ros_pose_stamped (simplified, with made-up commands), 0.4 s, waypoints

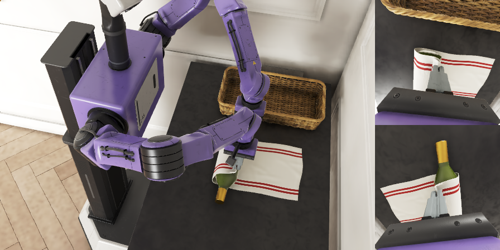R 451 -72 882, -1 0 -100, -100 -1 1, 3. L 449 91 882, -1 0 -100, 100 1 -1, 2. Base. Camera 497 -831 1992, -17 61 -78, 96 28 0
right_pose: {position: {x: 0.4506, y: -0.0717, z: 0.8822}, orientation: {x: 0.712, y: -0.702, z: -0.002, w: 0.002}}
right_gripper: {position: 0.0025}
left_pose: {position: {x: 0.4492, y: 0.0909, z: 0.8817}, orientation: {x: -0.704, y: -0.710, z: 0.002, w: 0.003}}
left_gripper: {position: 0.0022}
base: {forward: 0.0000, left: 0.0000, turn_left: 0.000}

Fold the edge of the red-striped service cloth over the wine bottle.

right_pose: {position: {x: 0.4762, y: -0.0723, z: 0.8556}, orientation: {x: 0.709, y: -0.706, z: -0.001, w: 0.000}}
right_gripper: {position: 0.0225}
left_pose: {position: {x: 0.4756, y: 0.0914, z: 0.8563}, orientation: {x: -0.704, y: -0.710, z: 0.000, w: 0.001}}
left_gripper: {position: 0.0222}
base: {forward: -0.0002, left: 0.0000, turn_left: 0.000}
